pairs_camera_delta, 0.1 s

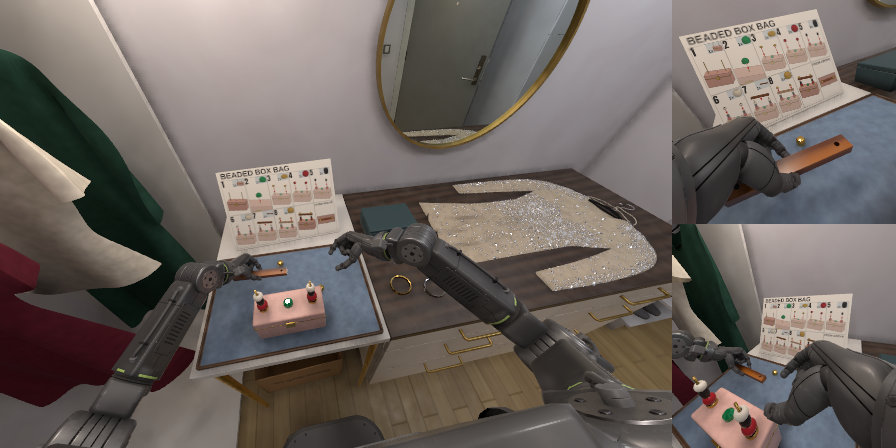R -1 87 559, -70 65 29, -35 -67 66, 23, tips 13 14 105, 13 64 105, 5 37 62, -8 34 55, -18 32 50. L -242 153 704, 47 58 67, 15 70 -70, 10, tips 12 -22 105, 13 -52 105, 6 -37 56, -8 -35 49, -18 -34 45. Base. Camera 1538, 0 -71 -71

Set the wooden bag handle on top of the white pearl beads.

R: position x=-1 y=+1 z=+3 grip=-1 thumb thumb_x=+0 thumb_y=+0 thumb_z=+0 middle middle_x=+0 middle_y=+0 middle_z=-1 ring ring_x=+0 ring_y=+0 ring_z=+0 little little_x=+0 little_y=+0 little_z=+0 | L: position x=+2 y=-1 z=-4 rotation rx=+0.1 ry=+0.0 rz=+0.0 grip=-10 thumb thumb_x=+0 thumb_y=-7 thumb_z=-2 index index_x=+1 index_y=+7 index_z=-1 middle middle_x=+0 middle_y=+0 middle_z=+0 ring ring_x=+0 ring_y=+0 ring_z=+0 little little_x=+0 little_y=+0 little_z=+0 | base forward=+0 left=+0 turn_left=+0.0
